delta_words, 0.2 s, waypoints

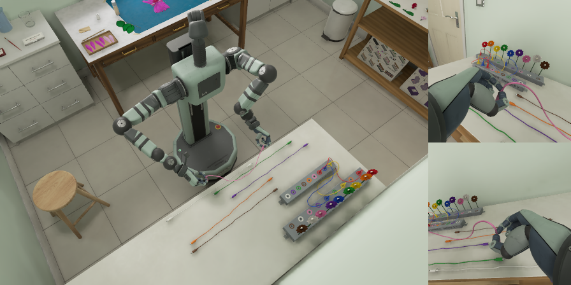R -73 1397 605, 84 50 22, 26 -1 -97, 0, tips 15 30 91, 16 45 92, 5 37 56, -9 36 49. L 226 1400 781, -7 50 -86, -100 0 8, 0, tips 14 -31 90, 16 -45 92, 6 -37 56, -9 -36 50. Base. Camera 1570, -2 86 50, 100 3 0

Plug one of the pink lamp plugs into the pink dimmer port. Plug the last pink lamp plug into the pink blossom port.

R right 0 tipaway 0t501504498i501496498m500500500r500500500 L right 1 tipaway 0t500496498i501503498m500500500r500500500 B523505499
